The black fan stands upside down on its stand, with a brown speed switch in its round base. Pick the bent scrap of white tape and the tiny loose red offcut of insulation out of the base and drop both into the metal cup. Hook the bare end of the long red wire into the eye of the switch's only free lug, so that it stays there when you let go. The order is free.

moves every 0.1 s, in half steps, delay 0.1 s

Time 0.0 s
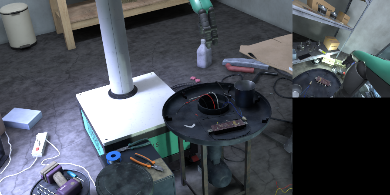C531 R540632563508599494513493401119t521486652i530630654m506630655

hold
Ri499500500m500498500
Ri497500500m500476498
Ri494500500m501446482
Ri493500499m502434454
Rm502453449
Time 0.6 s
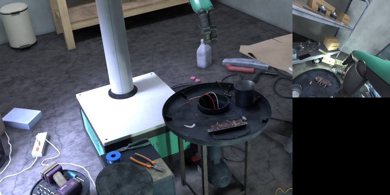C531 R540632563508599494513493401095t521486652i524628654m507575634

Rm502480464
hold
Rm500498492
Ri499499500m500499494
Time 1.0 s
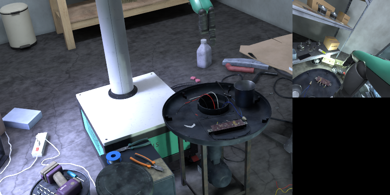C531 R540632563508599494513493401083t521486652i522625654m508555597

R498504500500498502500t500506501i499494500
R492510502501492506500t500511501i500489500
R486518502504486507500t500513501i500492499
R482524503505482511500t500513500
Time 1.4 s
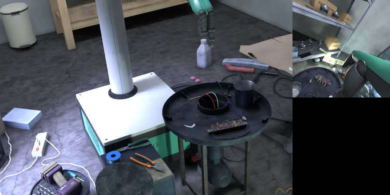C531 R538635564505600496519495402066t522497653i522613656m508554593

R478530503505478513500t500512500i500494499
R474536504506472515500t500511499i500489495
R472538503506470515500t501511495i501488491
R470540505507470513500t501512487i502488484
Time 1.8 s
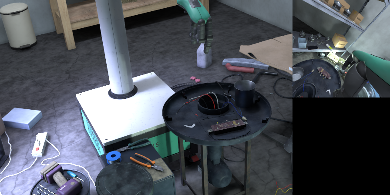C531 R533642565494600500538502408045t522512652i522601650m508554593

R468542506507470513500t502511483i503489486
R468542506505468513500t501508486i502490491
R468544506505468511500t501509492i502490496
R467544506504468509500t500511497
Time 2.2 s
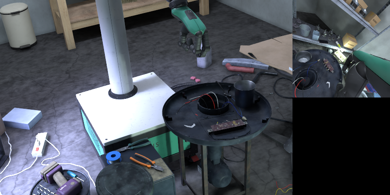C531 R525652566484599502559511420025t524525634i525587636m508554593

R465544509502468508500i501494500
R465544509502470508500
R467544506501470506500t500501499
R467544506499470504500
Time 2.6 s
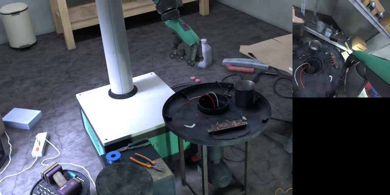C531 R517662568479598499576516436013t524534633i526581636m508554593

R465544509499472504500
R465544509499474504500i500498499m500500499
R465544509497474503500t501502501i500500499m500501500
R463544509497474503500t501501500i500499499
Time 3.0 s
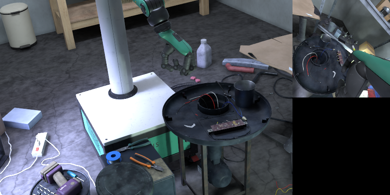C531 R509672570477597493587517454013t524533633i526580635m508554593

R465544507495476503500t500503499i500497499m500500497
R467546506492478502500t500501500i500501501m500499500
R467550508492480502500m500500501
R467554508492480502500
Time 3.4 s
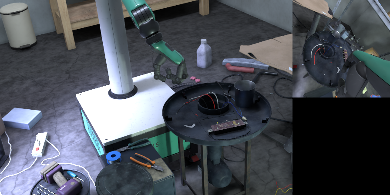C531 R503681571477596486593517467011t524535633i526580635m508554592

R471560507494482501500
R475570508494488501500
R483570506494492501500
R492562502
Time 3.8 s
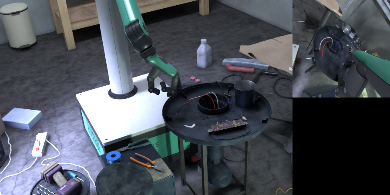C531 R496698572479595478596516477012t524535633i526581636m508555593

R500546500
R500528500
R500514500
hold
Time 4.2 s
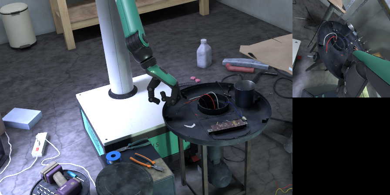C531 R496705572478595478596517478012t524535633i526581636m508555593

hold
R500502500
R500510500
R500518500
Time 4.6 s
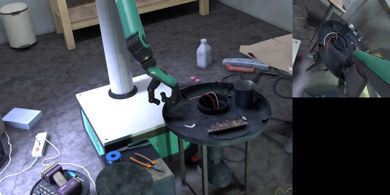C531 R496706572479595478596516478012t524535633i526581636m508555593

R500522500
R500522500
R500522502
R500518500
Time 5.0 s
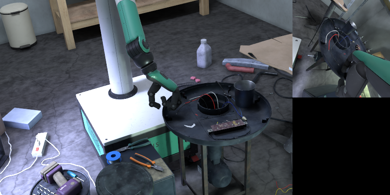C531 R496711572478595478596516478012t524535633i526581636m508555593

R500514500502500501500
R500508500
R500504500
hold
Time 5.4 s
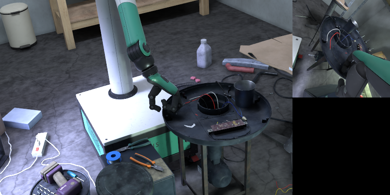C531 R496714572478595479596517478012t524535633i526581636m508555593

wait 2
Rt500505500i501495500
hold
Ri500495500
Ri500495500
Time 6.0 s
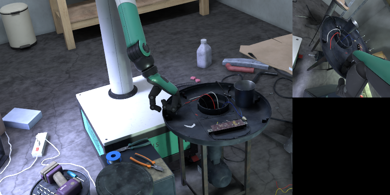C531 R496714572478595479596517478006t524539633i527577636m508555593

Rt500501500i500495500
Rt500502500i501495500
Rt500503500i500499499
Rt500504500i500500499
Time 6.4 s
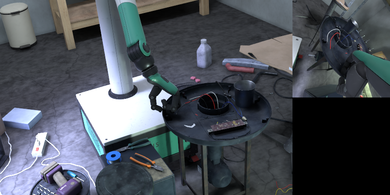C531 R496714572478595479596517478001t524543633i527574636m508555593

Rt500504500
Rt500504500
Rt500504500
Rt500504500
Rt500501498i501496498m500500499
Rt501507495i502490495m500500496
Rt502513492i503485492
Rt502514492i503484492m500500496
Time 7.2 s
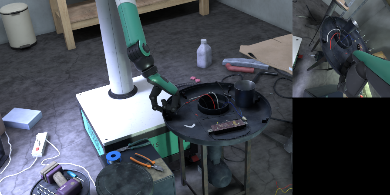C531 R496714572478595479596517478000t525547633i527574635m508555591

Rt502514492m500500496
Rm500500496
Rm500500496
Rm500500496
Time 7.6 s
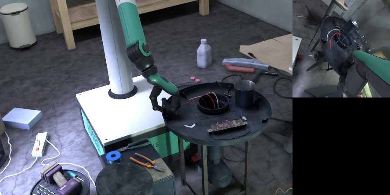C531 R496714572479595479596516477000t525547633i527573635m508555586

hold
Rm500500496
R497500505500502502500
R496500509501504504500
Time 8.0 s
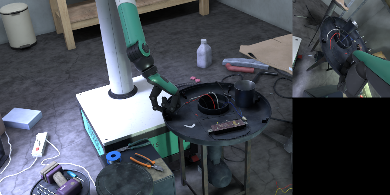C531 R496714572479595479596516477000t525547633i527573635m509555581

R497500511501504504500m500501498
R495500514501504504500
R494500516501506504500
R494500518501508506500
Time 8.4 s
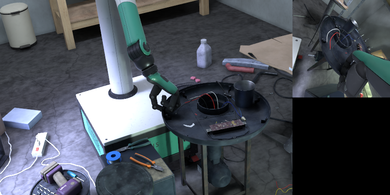C531 R496714574477595480595518474000t525547633i527573635m509556579

R495500520501508506500
R493500522501510506500
R494500524501510506500
R492500525502510508500
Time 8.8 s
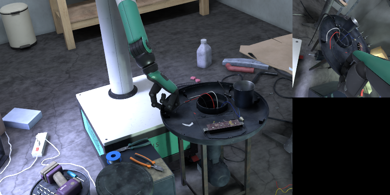C531 R495713578473595482592520467000t525547633i527573635m509556579

R492502527504510507500
R493502531503510505500
R492502533503510505500
R492502533504510507500
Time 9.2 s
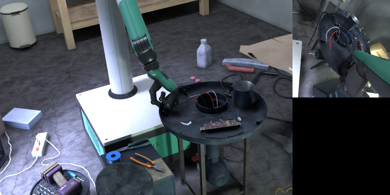C531 R494713582469594485589523460000t524547634i527573635m509556579

R492502535504512507500
R493502537504512507500
R493502537504512507500t503516490
R493502537504512507500
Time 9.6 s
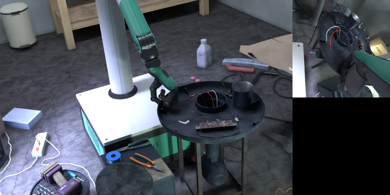C531 R494713587465593489584527453000t524546634i527573635m509556579

R493502539506512507500
R493502539506512509500
R493502539506514509500
R494502541506514509500
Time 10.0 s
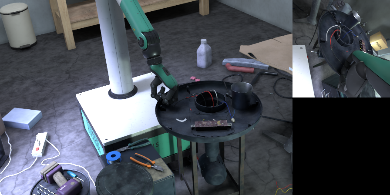C531 R494713594461592495578530445000t524546634i527574635m509556579

R496502540504514509500
R496502542504516509500
R498502542506516509500
R498502540506514507500
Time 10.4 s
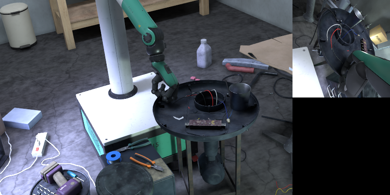C531 R494713600458591501571534438000t524546635i527574635m509556579

R502502539504514507500
R502502539504514507500
R503502536503512505500t503518488i503485494
R503502534503512505500
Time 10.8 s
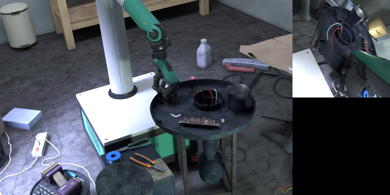C531 R495713608456589508562536430000t524545635i527574634m509556579

R504502532505510505500
R504502530505510503500
R504502526503508503500
R504502524503506503500
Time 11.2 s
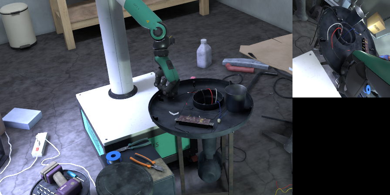C531 R496713613457589512555537425000t525545635i529573634m509556579

R503502520503504503500
R501502518503504503500t503519487i501486495
R500502516
Rt502517489i501484493
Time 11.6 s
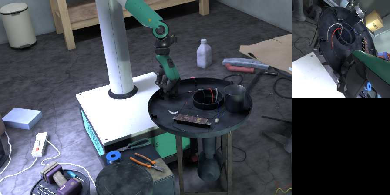C531 R498713616458590513552536423000t524546635i528574634m509556579

R495502512503500503500
hold
hold
R492502508503498505500
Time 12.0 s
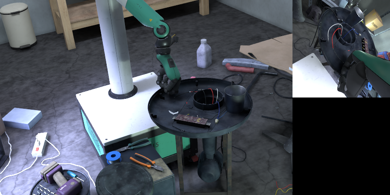C531 R498713617458590514552536423000t523546635i527574633m509556579

hold
hold
Rt502512492i502489496
Rt501504498i501496499
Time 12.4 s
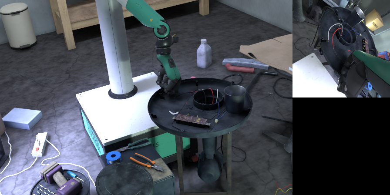C531 R498713617458589514552537423000t523546635i527574633m509556579

Rt500499500i500501500
Rt500498500
Rt500498499i500501500
Rt500497500i500501501
